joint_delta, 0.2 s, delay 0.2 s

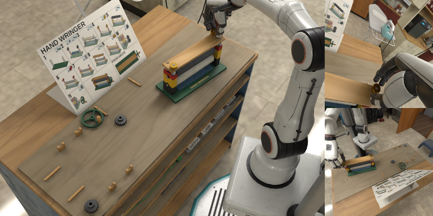R joints 57 -2 110 0 41 -28, 398 -442 197, -1 0 -100, 69 -72 -1, 32, tips 22 40 177, 33 93 178, 9 93 178, -14 57 94, -30 55 84. Torso joints 410. Camera 212 754 1172, 20 -59 -78, -94 -33 1

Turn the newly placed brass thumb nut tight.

R561547449686625063500t500500500i500500500m500499500r500500500l500500499
